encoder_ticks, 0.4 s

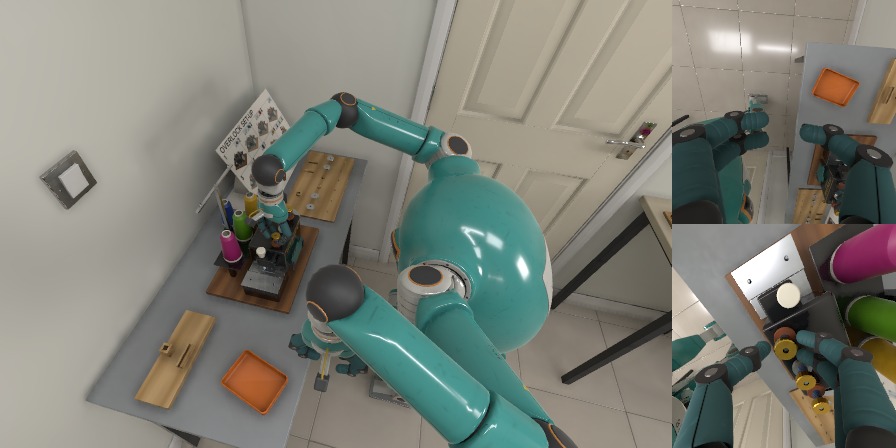R joints 136 28 -87 78 109 -85 99, 491 90 185, 2 0 -100, 93 -36 1, 28, tips 0 -23 146, 12 22 146, -12 22 147. L joints 104 145 -47 130 -47 103 27, 233 412 313, 1 0 -100, 100 8 1, 30, tips 0 24 129, 12 -23 131, -12 -23 131. Torso joints 368. Base. Camera 179 618 918, 17 -64 -75, -95 -30 4
3592,2367,1059,2936,3294,1083,3169,28,0,-23,146,12,22,146,-12,22,147,3227,3697,1512,3527,1511,3216,2351,30,0,24,129,12,-23,131,-12,-23,131,368,0,0,2048

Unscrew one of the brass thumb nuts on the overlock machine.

3629,2363,999,2930,3341,1123,3725,28,0,-23,145,12,21,146,-12,22,146,3226,3696,1510,3528,1510,3214,2351,30,0,24,129,12,-22,131,-12,-22,131,369,0,0,2048
